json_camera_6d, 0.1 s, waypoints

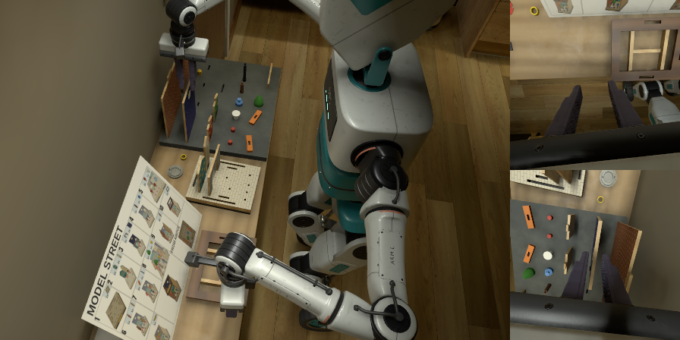R -203 -256 1393, -6 57 82, -99 -15 4, 22. L -53 302 1068, -6 57 82, 3 -82 58, 45. Base. Camera 1207, 6 -57 -82
{"right": {"position": [-0.203, -0.256, 1.393], "rotation": [-0.147, 0.807, -0.572, -0.987, -0.154, 0.037], "gripper": 0.022}, "left": {"position": [-0.053, 0.302, 1.068], "rotation": [-0.998, -0.059, -0.034, 0.028, -0.816, 0.577], "gripper": 0.045}, "base": [0.000, 0.000, 0.000]}

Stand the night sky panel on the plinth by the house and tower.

{"right": {"position": [-0.204, -0.242, 1.413], "rotation": [-0.149, 0.807, -0.571, -0.987, -0.155, 0.038], "gripper": 0.022}, "left": {"position": [-0.052, 0.302, 1.068], "rotation": [-0.998, -0.053, -0.035, 0.024, -0.818, 0.575], "gripper": 0.045}, "base": [0.000, 0.000, 0.000]}
